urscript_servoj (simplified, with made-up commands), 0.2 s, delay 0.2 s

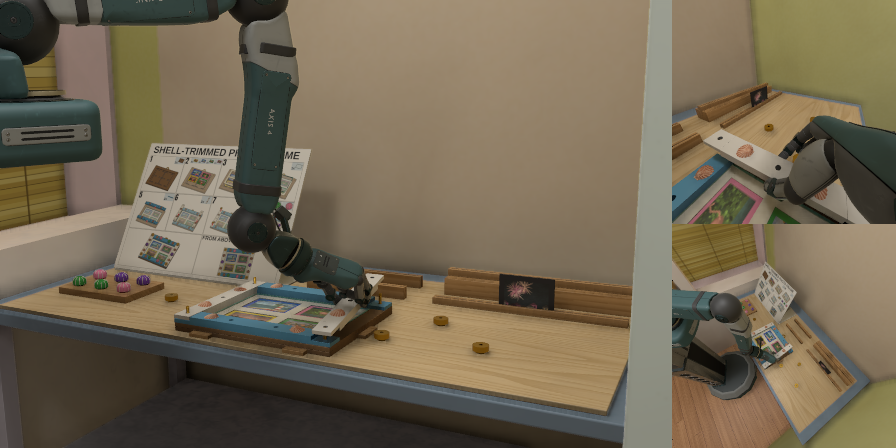R joints 17 76 113 -62 53, 548 -111 867, 54 34 -77, 55 -84 1, 19, tips 16 23 124, 15 68 126, 7 45 65. Torso joints 845. Base. Camera -268 -1136 1259, 60 78 -19, 79 -61 -1
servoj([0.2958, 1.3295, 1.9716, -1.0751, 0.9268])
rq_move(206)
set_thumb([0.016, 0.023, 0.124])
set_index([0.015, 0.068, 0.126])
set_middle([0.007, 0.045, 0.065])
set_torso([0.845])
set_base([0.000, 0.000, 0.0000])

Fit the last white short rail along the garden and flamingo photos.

servoj([0.3007, 1.3730, 1.9394, -1.1020, 0.9505])
rq_move(247)
set_thumb([0.016, 0.029, 0.123])
set_index([0.016, 0.061, 0.124])
set_middle([0.007, 0.045, 0.064])
set_base([0.000, 0.000, 0.0001])
